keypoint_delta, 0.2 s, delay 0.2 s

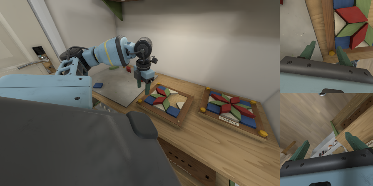R 292 140 -111, 0 100 0, -37 0 93, 110. L 18 308 417, 1 100 1, 54 0 -84, 64. Base. Head 68 39. Camera 1201, 0 63 78, 100 0 0

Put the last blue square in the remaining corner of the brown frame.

R500500500 L404500539486500492513500506 B500500500 E499500
